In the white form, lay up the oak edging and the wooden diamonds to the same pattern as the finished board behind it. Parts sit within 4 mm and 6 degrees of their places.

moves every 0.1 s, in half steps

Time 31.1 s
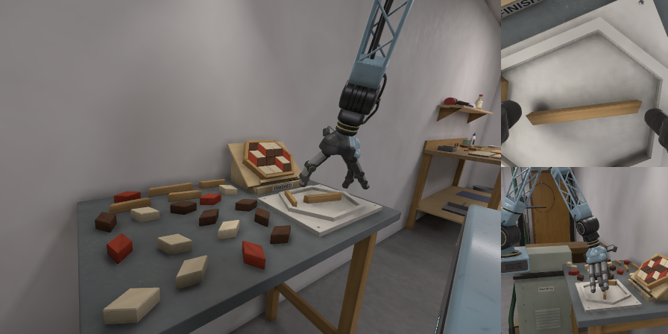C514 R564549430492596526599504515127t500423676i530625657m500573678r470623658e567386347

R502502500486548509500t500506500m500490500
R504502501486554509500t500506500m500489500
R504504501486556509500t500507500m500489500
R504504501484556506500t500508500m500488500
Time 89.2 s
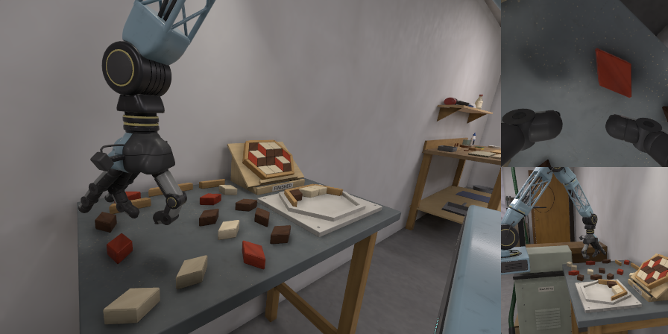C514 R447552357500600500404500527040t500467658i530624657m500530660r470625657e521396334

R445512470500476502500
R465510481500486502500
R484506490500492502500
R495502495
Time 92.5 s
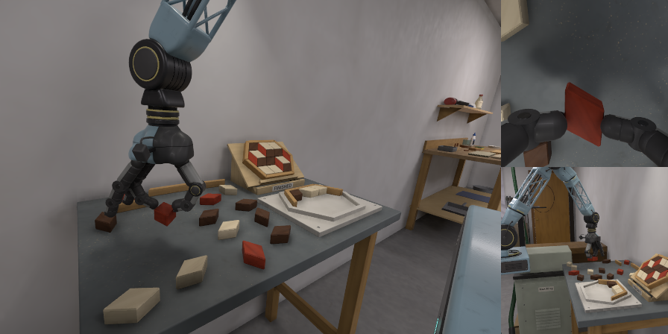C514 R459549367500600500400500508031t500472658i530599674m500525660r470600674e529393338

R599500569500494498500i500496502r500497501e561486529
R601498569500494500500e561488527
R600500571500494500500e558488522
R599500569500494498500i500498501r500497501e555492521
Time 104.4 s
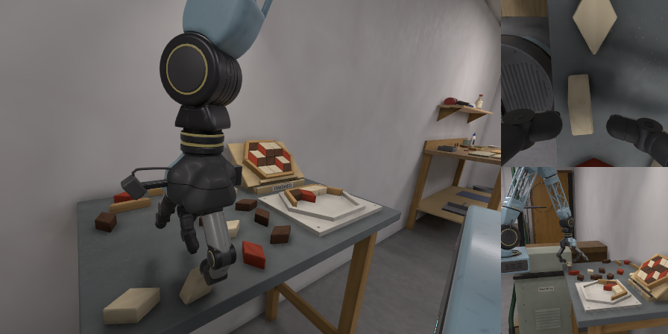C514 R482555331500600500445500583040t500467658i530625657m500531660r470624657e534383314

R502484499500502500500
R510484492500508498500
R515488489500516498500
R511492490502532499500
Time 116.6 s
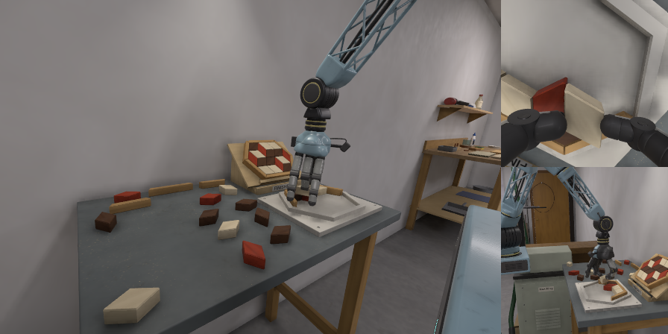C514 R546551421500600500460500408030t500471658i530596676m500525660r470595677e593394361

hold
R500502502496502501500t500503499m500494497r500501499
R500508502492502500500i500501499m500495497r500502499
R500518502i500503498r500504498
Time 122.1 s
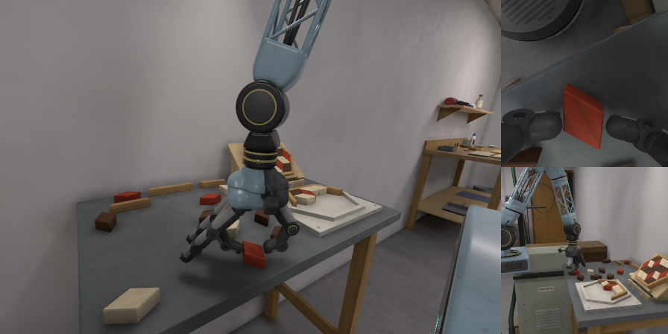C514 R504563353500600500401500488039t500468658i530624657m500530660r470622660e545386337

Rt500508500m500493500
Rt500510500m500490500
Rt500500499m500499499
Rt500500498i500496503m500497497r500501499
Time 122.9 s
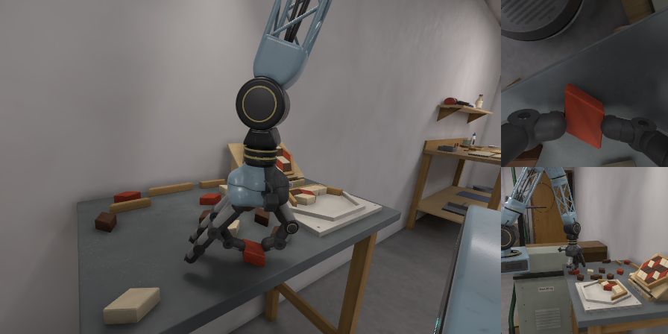C514 R504562353500600500401500488031t500471658i530617664m500525659r470617664e546386336

R502458500i500492506m500494498r500493505
R512448517i500492505
R527444541t500504498i500492505r500495503e557476468
R545458568i500494504r500495503
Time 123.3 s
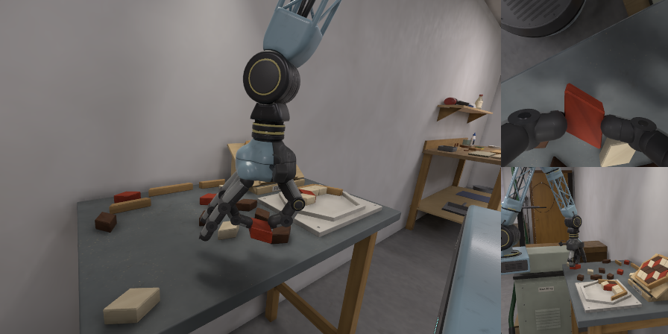C514 R508550359500600500401500487031t500472658i530606671m500525660r470609669e557381330

R557480588i500493504r500494503
R565496600500502500500i500495502r500494504
R566500602i500498501r500494503
R566500600500502498500i500497501r500495503
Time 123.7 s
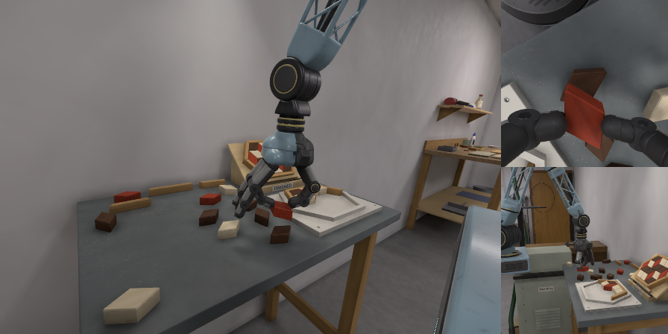C514 R522549380499600499401499488031t500472658i530601674m500525660r470601674e566381336

R566500602i500496502r500498501
R566502602i500497501r500497501
R566502600i500497501r500498500
R559504588
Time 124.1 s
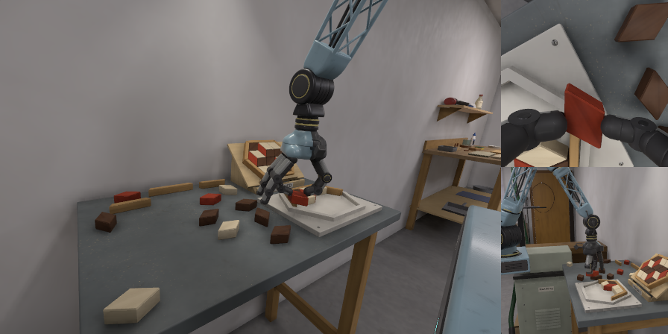C514 R536549402499600499401499489031t500472658i530596676m500525660r470598675e573385346

R549506571502502499500i500498501r500497501
R533506549
R519504531
R510502517
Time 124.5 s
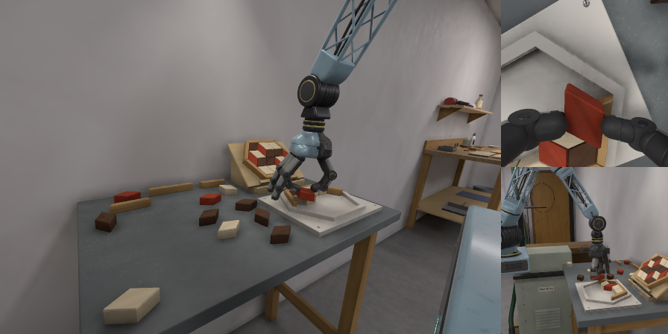C514 R542551411500600499401500489031t500472658i530595676m500525660r470596676e577388352

hold
hold
hold
hold
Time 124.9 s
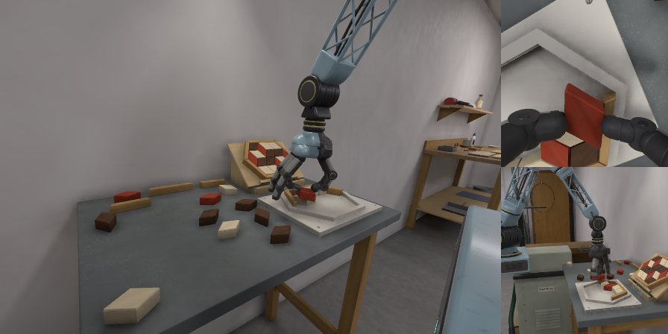C514 R543551412500600500401500489031t500472658i530595676m500525660r470595676e577388352

R500504502496500501500
R501510502493500502500i500501499m500495499
R501520502i500503499r500502499
R500526500t500503499i500505498m500496499r500504498
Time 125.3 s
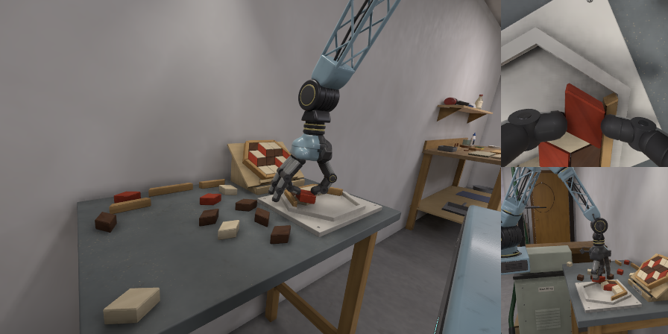C514 R543553413499600497401499490031t500472658i530596676m500526660r470595676e578390355

R498526501i500505497r500506497
R497520503i500505497r500506497
R497514505i500505497r500505498
R495508505i500505498r500504498
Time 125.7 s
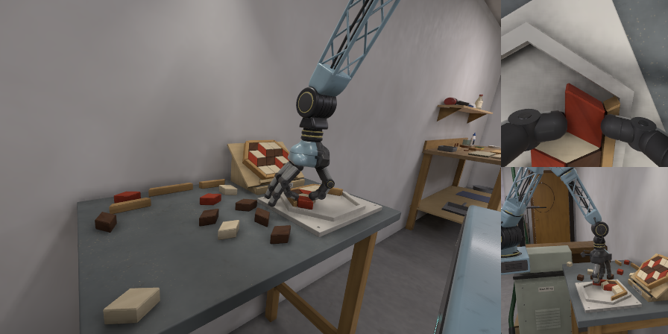C514 R542558413499600497401499489031t500472658i530602673m500526660r470602673e577392359

R497502503i500504498r500503498
hold
Rr500502499
Ri500501499r500502499
Rt500502499m500497499
Rt500501500m500499500r500499500
R500500500500498500500t500499500i500500501m500501500
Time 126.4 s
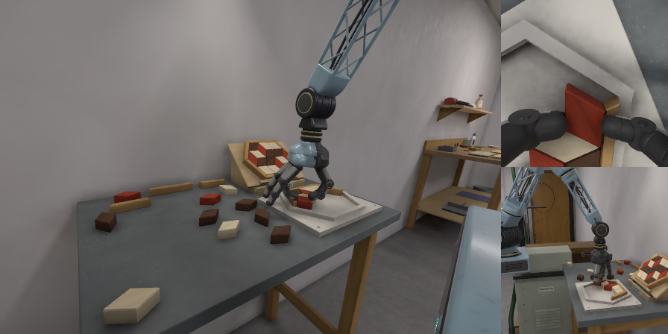C514 R542558414499600497401499489031t500472658i530606670m500526660r470606670e577393360

hold
Rt500498500i500499501m500502500
R500500500500502500500t500498500m500502500
Rt500496500m500504500
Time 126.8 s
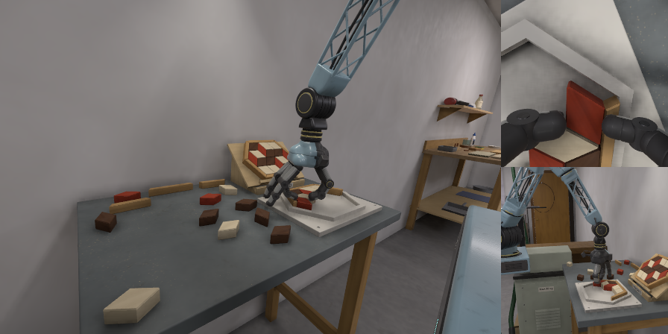C514 R542558414499600497401499489033t500470658i530606671m500527660r470605670e577393360

R500494500m500505500
R498486500m500505500
R489474495i500507495m500502500r500507496
R475468492i500513491r500511493
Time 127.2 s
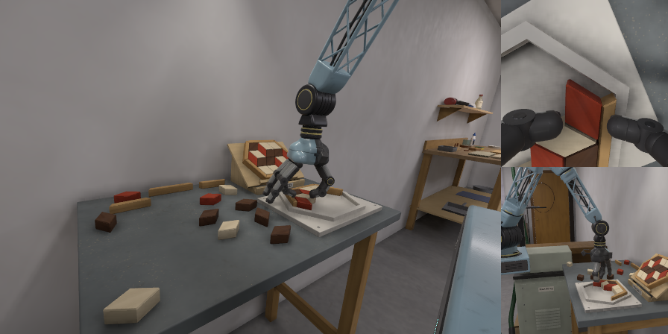C514 R541555413499600497401499489041t500468658i530607670m500532660r470606670e577391357

R449474482500504500500i500514490m500499500r500512492
R426486474500506498500i500511491r500510493
R407494467500506498500i500507494r500508494
R398498463500508500500r500507495
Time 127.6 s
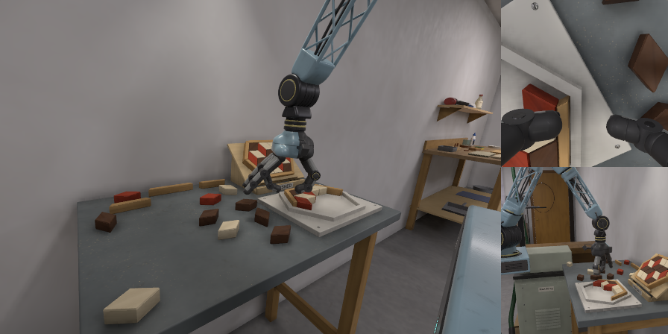C514 R529551409500600497400500492041t500467658i530620660m500531660r470619662e569389353

R398500463502508500500i500503498
R396500463502508500500
R396500463502508500500i500501499e450508496
R396502463502508500500e449510498
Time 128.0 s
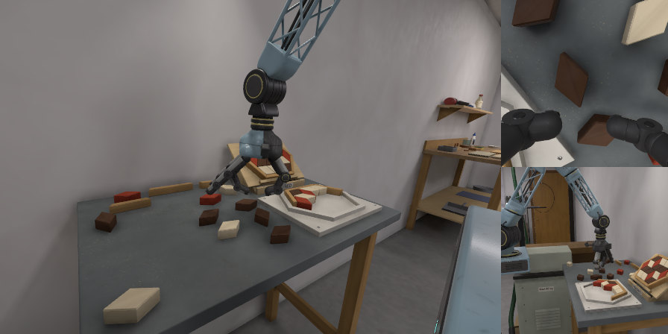C514 R504551400500600499400500500041t500467658i530624657m500531660r470625657e556391352

R398504463501508502500e443512497
R400508462500508502500
R415512469500506500500
R436514476502504500500
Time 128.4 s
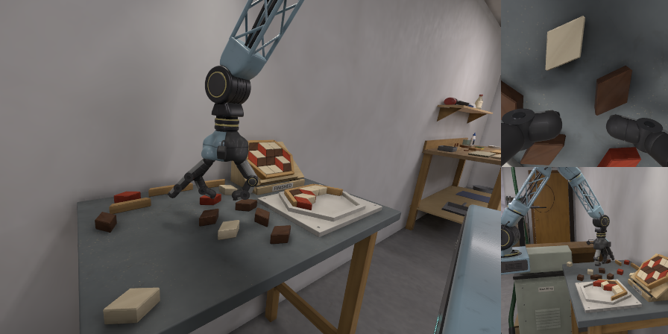C514 R485552393500600499400500505041t500467658i530625657m500531660r470625657e543394351

R458510486
R476506490500502502500
hold
R496502499
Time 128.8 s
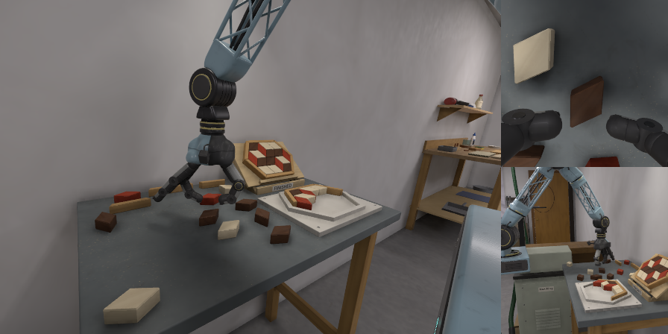C514 R476555390500600500400500507041t500467658i530625657m500531660r470624657e539396351

hold
hold
R498514500500498500500
R496528499
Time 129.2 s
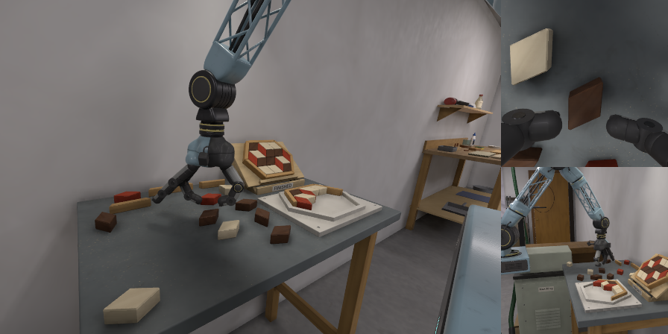C514 R476557390500600500400500506041t500467658i530625657m500531660r470624657e538396352

R496534499
R500530500
R502522500502498500500
R500512500
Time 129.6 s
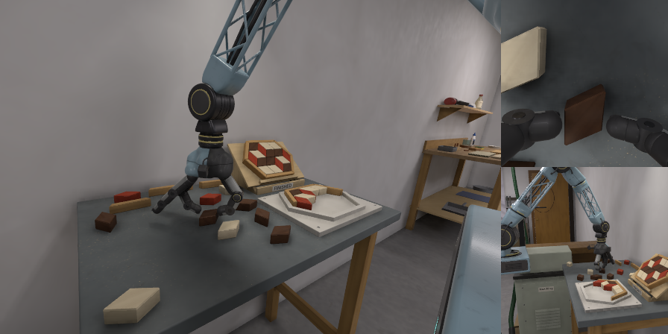C514 R476563390500600500400500505041t500467658i530625657m500531660r470624657e535399355

R500504500
hold
R500500500
hold
hold
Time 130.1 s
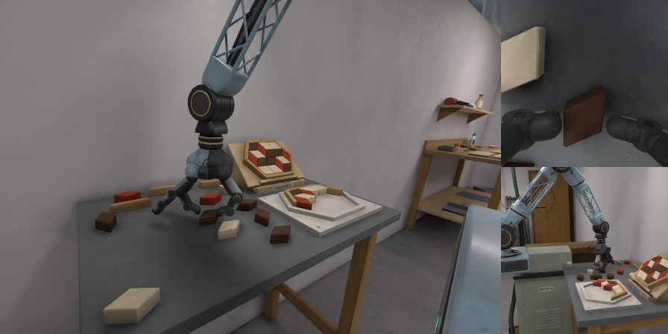C514 R476563390500600500400500505041t500467658i530625657m500531660r470624657e535400355

hold
Rt500504500m500496500
Rt500508500m500493500
Rt500511500m500490500
Rt500500499m500499499
Rt500500499i500496503m500496498r500498502
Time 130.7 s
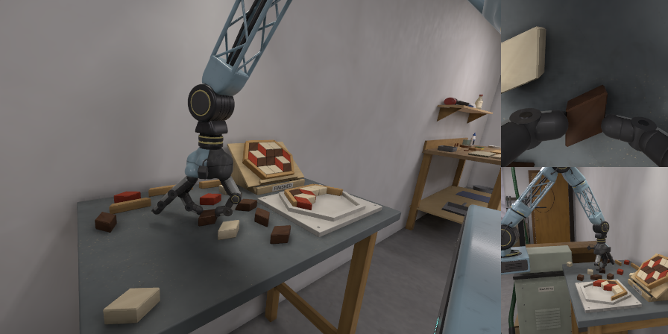C514 R476563390500600500400500505030t500472659i530625657m500526661r470624657e535400355

Rt500502497i500493506m500494496r500493506
R500496500i500493506m500495498r500492507
R500490500t500504498i500492506m500494498r500492507
R500476500i500492506r500492506
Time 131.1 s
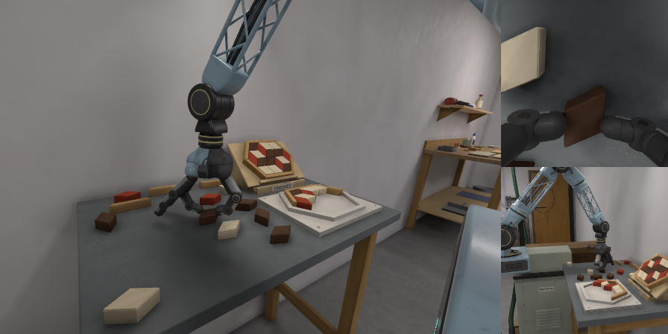C514 R476562390500600500400500505031t500471658i530618662m500525660r470618663e535399354

R502460500i500492506r500492506
R517448506i500492505r500493505
R542446512500498500500i500492505r500495504
R569456523500496500500i500492505r500498501
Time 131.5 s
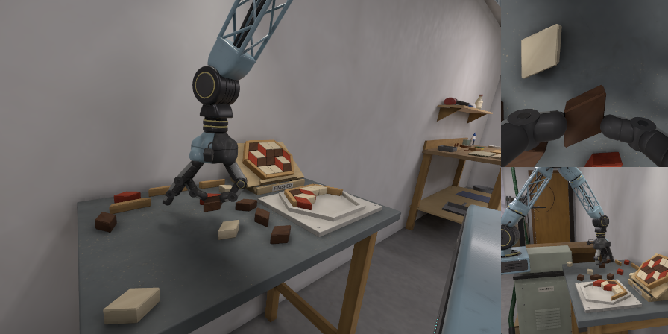C514 R478553391500600501400500505031t500471658i530608669m500525660r470609669e542393350

R594478529498494500500i500492505
R607494534498494500500i500492504r500501499
R613500535500494500500
R611500535500492498500
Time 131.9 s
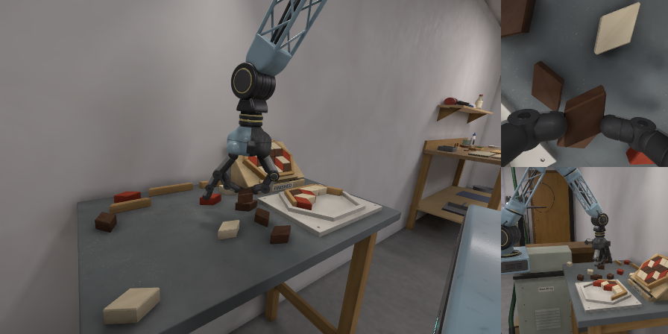C514 R499549397499600500400499501031t500471658i530598675m500525660r470603673e556389349

R611500535500492498500i500497501
R610502537500494498500
R611500535500494498500
R609502534500494498500
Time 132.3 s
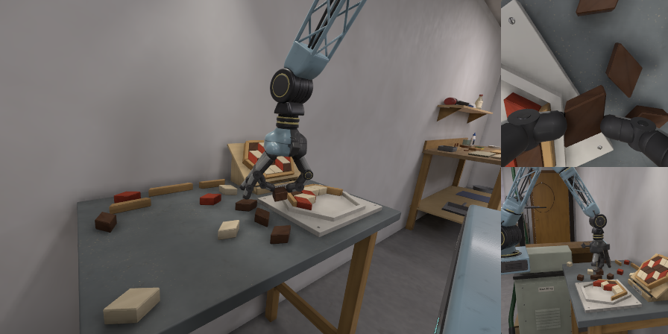C514 R526549406500600500400500494031t500471658i530595676m500525660r470603673e568387350

R611502535500494500500
R602504531500494500500
R580506525500496498500
R555506517
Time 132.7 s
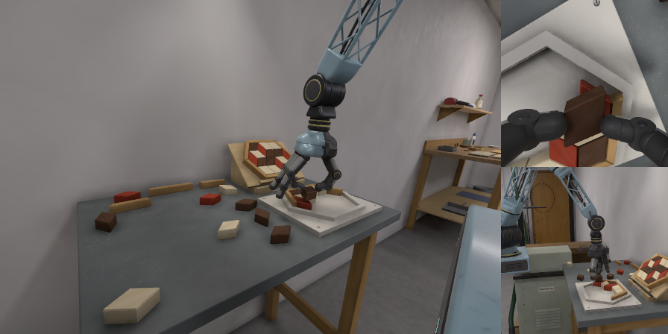C514 R547550413499600500400499490031t500471658i530595676m500525660r470603673e579387351

R536504511500498498500
R519502505
R506500501
R500500500
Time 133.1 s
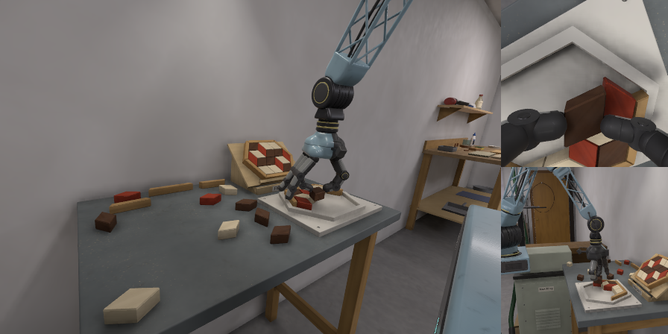C514 R552551414500600500401500489031t500471658i530595676m500525660r470603673e581387352

hold
hold
R500504502497500497500
R500508502493502494500i500502499m500495499r500506496
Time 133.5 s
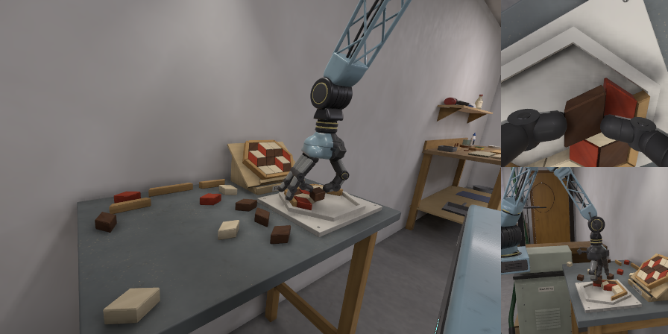C514 R553551414501600499401501489031t500471658i530595676m500525660r470603673e581388352

R500518502t500503499i500504498m500496499r500507495
R498524500i500505498r500508495
R498524500i500506497r500508495
R498520501i500505497r500508495
